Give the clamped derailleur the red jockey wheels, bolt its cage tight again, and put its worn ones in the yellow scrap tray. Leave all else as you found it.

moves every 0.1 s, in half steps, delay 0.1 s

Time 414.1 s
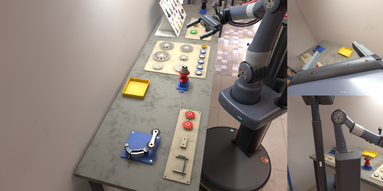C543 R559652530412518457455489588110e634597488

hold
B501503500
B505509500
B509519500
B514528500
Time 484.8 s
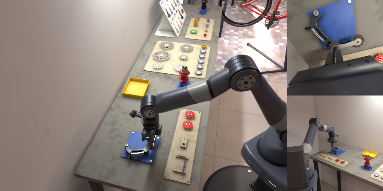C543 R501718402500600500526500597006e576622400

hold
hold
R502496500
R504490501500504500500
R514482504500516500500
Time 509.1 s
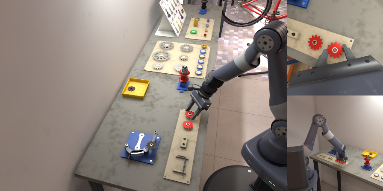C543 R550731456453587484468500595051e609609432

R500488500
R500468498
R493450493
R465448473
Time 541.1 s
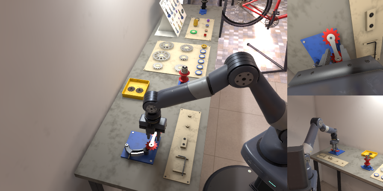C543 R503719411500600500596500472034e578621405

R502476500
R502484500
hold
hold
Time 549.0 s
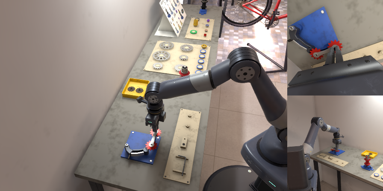C543 R506717421500600500539500592006e579620409

R502508498
R502508498
R502498500
hold
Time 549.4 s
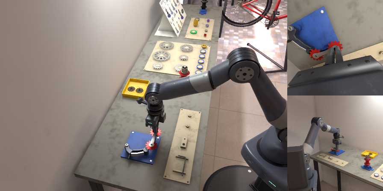C543 R506718421500600500539500592006e579620409

hold
hold
hold
hold
R502498500500548502500
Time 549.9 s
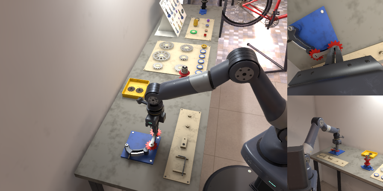C543 R506718421500600500539500592006e579621409

R502498500500598502500
R502498500500620502500
R502498498500620500500
R500498498500620500500
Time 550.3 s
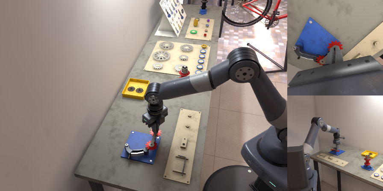C543 R506718421500600500593500537006e579620409

R500500498500620500500
R500500498502620500500
R500500498502620500500
R500500498500620502500
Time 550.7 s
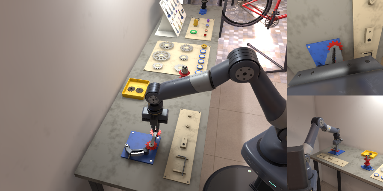C543 R506718421500600500592500461006e579620409

R500500500500622502500
R500500500500622502500
R498500500500620500500
R498500500500620500500
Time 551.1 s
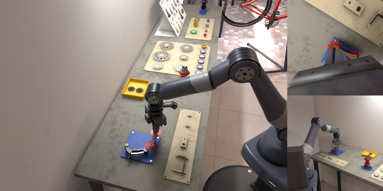C543 R506718421500600500527500404006e579621409

R498500500502620502500
R498500500502620502500
R498500500502622502500
R498500500502620502500
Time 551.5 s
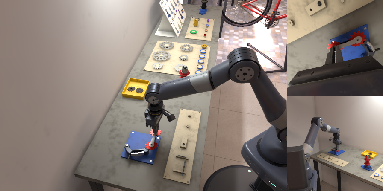C543 R506718421500600500433500426006e579621409

R500500502502620502500
R500500502500620502500
R500500502500620502500
R500500502502620500500
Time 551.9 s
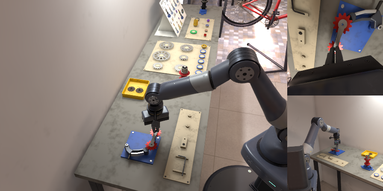C543 R506718420500600499400500506006e579620409

R500500502502622500500
R500500502502620500500
R502500502502620502500
R502500502502620502500
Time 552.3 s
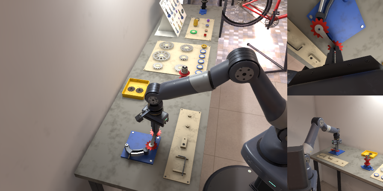C543 R506718421500600500443500582006e579620409

R502500500502612500510
R502500500500570500500
R502500500500524500500
hold
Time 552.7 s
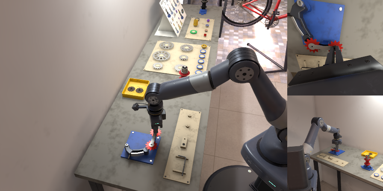C543 R506718421500600499493500600006e579620409

hold
R502500500500500500500
R502498500500492500500
R502498500500450500500
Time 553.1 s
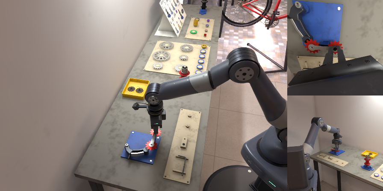C543 R506719421500600500492500600016e579621409

R500498500500406500500
R500498500500386500500
R502498500500378500500
R502498500498380500500
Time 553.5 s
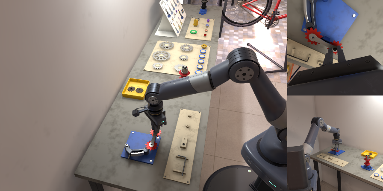C543 R506718421500600500423500564016e579620409

R502500500498380500500
R502500500500380500500
R502498498500380500500
R502498498500378500500
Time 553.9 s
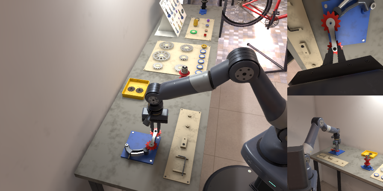C543 R506718421500600500402500480016e579620409

R502498500500380500500
R502498500500380498500
R502500500500380498500
R502500500498380500500
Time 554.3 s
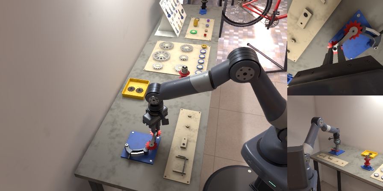C543 R506718421500600500445500417016e579620409

R502498500498380500500
R502498500500382500500
R502500500500380500500
R502500500500380500500
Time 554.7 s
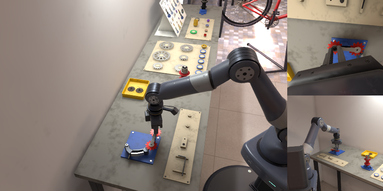C543 R506718421500600500530500404016e579620409

R502498500500378500500
R502498500500380500500
R502498500500378498500
R502500500500378498500
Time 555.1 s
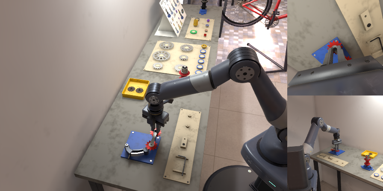C543 R506718421500600500597500475016e579620409

R500500498500380500500
R500498498498380500500
R502498500498380500500
R502498502500380500500
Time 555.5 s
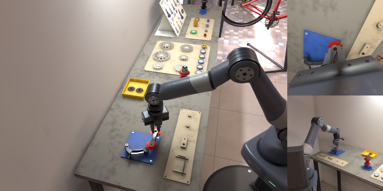C543 R506719421500600500581500559016e579621409

R502498500500386500484
R502498498500428500500
R502500500500476500500
hold
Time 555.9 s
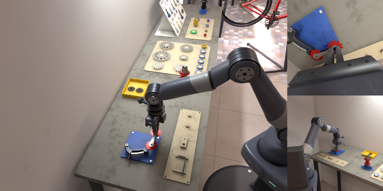C543 R506718421500600500538500592007e579620409

hold
hold
R502500500500550500500
R502500500500598502500
R502500500500618502500
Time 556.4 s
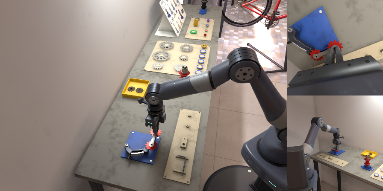C543 R506718421500600500560500580007e579620409

R502500500500618500500
R502500500500620500500
R502500500500622500500
R502500500500622500500
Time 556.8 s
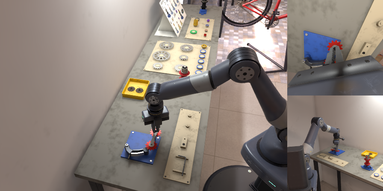C543 R506718421499600500600501505007e579620409

R502500500500622500500
R502500500500620500500
R502500500500622500500
R504500501500620500500
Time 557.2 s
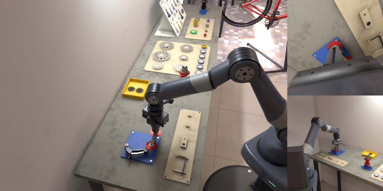C543 R506718421499600499556500417007e579620409

R504500501500620500500
R504500501500620498500
R504500501500620498500
R504500499502620500500
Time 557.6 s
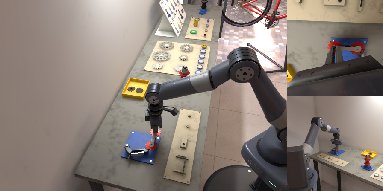C543 R506718421500600499482499402007e579620409

R504500499502620500500
R504500499500622500500
R504500499500622500500
R502500498500618500500
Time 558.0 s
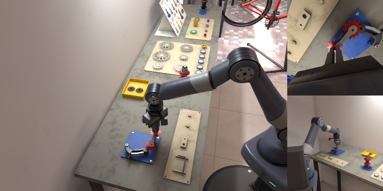C543 R506719421500600500407500462007e579620409

R502500498500620500500
R502500498500620500500
R502500498500622502500
R502500498500620502500
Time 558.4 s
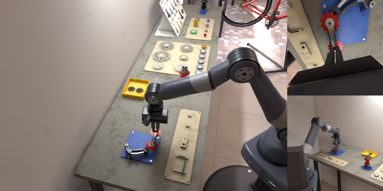C543 R506719421500600500413500549007e579620409

R502500498500620500500
R502500498500622500500
R502500498500610500510
R502500498500570500509
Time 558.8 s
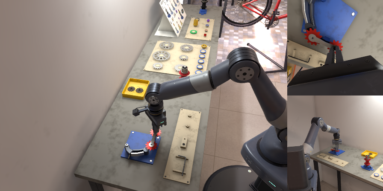C543 R506719421500600500472500596007e579620409

hold
R500498500502504500500
R500498500500492500500
R500498500500450500500
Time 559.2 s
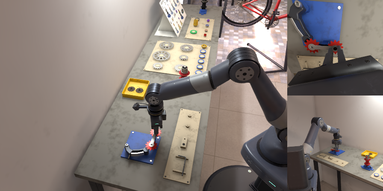C543 R506719420500600500491500600016e579620409

R502498502500406500500
R502498500500384500500
R502498500498378500500
R502498500498380500500
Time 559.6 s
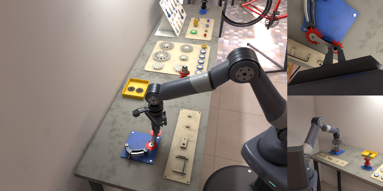C543 R506719421500600500431500573016e579620409

R502498500500378500500
R502500500500380500500
R502500500500380500500
R502500500498380500500
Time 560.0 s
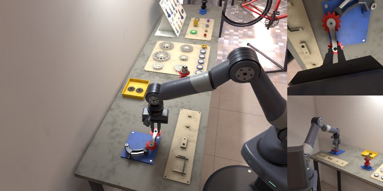C543 R506719421500600500400500491016e579620409

R502498500498380500500
R500498500500380500500
R500498500500378500500
R502498500500380498500
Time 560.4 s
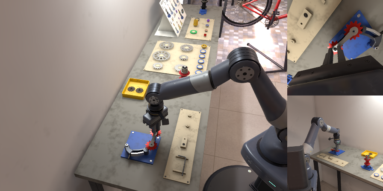C543 R506719421499600500454499411016e579620409

R502500500500378498500
R502500500500378500500
R502498500500380500500
R502498500498380500500
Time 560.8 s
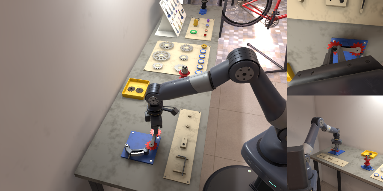C543 R506719421500600500540500408016e579620409

R500498500498378500500
R502500500500378500500
R502498498500380500500
R502498498500382500500
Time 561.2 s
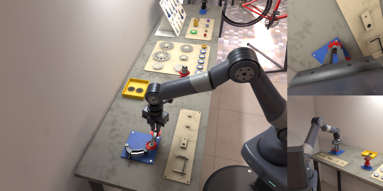C543 R506719421500600500593500464016e579620409

R500498500500380500500
R502500500500380500500
R502500500500378500500
R502498500500380500500
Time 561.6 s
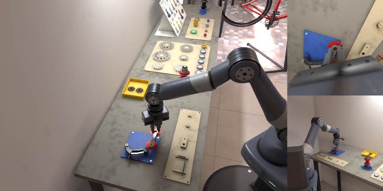C543 R506719420500600500586500550016e579620409

R502498500500388500484
R502498500500430500500
hold
R500498500500496500500
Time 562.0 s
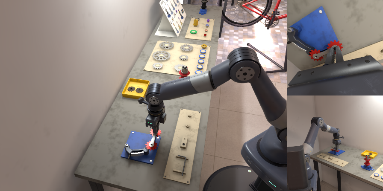C543 R506719421500600500538500592007e579620409

hold
hold
R500500500500550500500
R500500500500600500500
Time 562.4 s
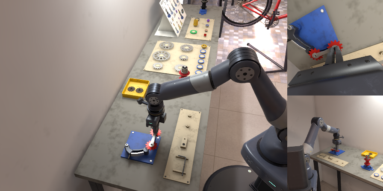C543 R506719421500600500550500586006e579620409

R500500500500620500500
R502500500500622502500
R502500500502620502500
R502500500502618500500
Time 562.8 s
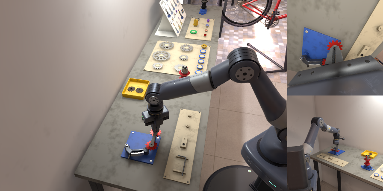C543 R506719420499600500599501516006e579620409

R502500500500622500500
R502500500500620500500
R502500500500620500500
R504500501500618500500
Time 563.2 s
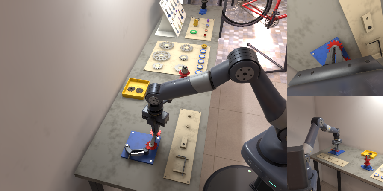C543 R506719421500600500565500424006e579620409

R504500501500620500500
R504500501500620500500
R504500501500622500500
R504500501500620500500
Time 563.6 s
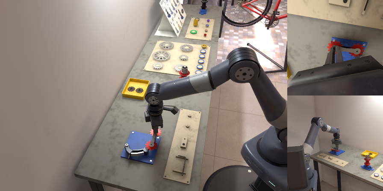C543 R506719421500600500482500402006e579620409

R504500499500620500500
R504500499500620500500
R504500499500620500500
R504500499500622500500
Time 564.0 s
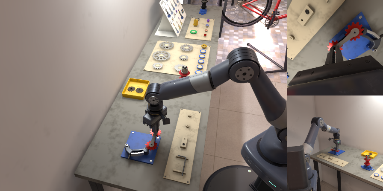C543 R506719421500600500418500443006e579620409

R504500499500620500500
R502500498500620500500
R502500498500620500500
R502500498500620500500
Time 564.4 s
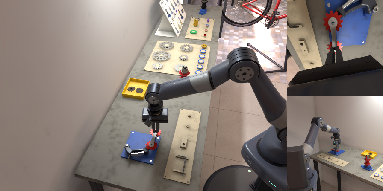C543 R506719421500600500404500528006e579621409

R502500498500620500500
R502500498502620500500
R500500498502622500500
R500500498500614502510
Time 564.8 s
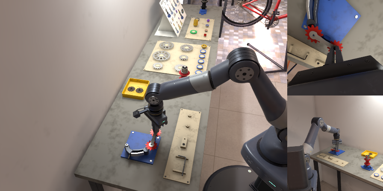C543 R506719421500600500473500596006e579621409

R500500498500570502500
R502500500500524500500
R502498500500504500500
R502498500500492500500
